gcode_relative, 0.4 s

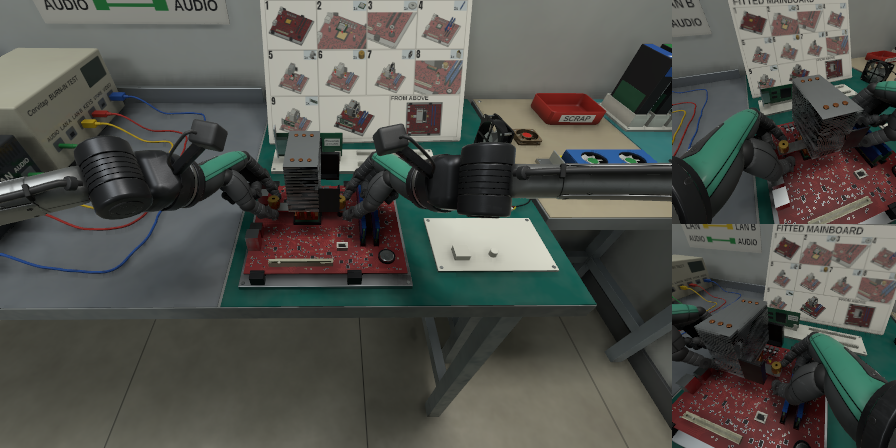R 567 -31 57, 9 57 -82, 99 -1 10, 12, tips 16 29 125, 15 70 126, 6 43 74, -10 41 65, -21 39 59. L 570 87 56, 7 -57 -82, -100 0 -8, 12, tips 14 -30 124, 14 -70 126, 6 -43 74, -10 -40 66, -21 -39 59. Base. Camera 192 1 402, 69 -2 -72, -2 -100 1

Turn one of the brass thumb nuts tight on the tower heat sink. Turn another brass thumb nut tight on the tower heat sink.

T1 G91 G1 X15.4 Y21.8 Z1.1 A0.0 B0.0 C0.0 S9.4
T1 M100 (thumb) -1.1 -0.1 -0.3
T1 M100 (index) 0.0 -0.4 -0.5
T1 M100 (ring) 0.0 0.0 0.9
T2 G91 G1 X16.5 Y25.6 Z0.9 A0.0 B0.0 C0.0 S9.5
M100 (base) -0.6 -1.3 -0.2
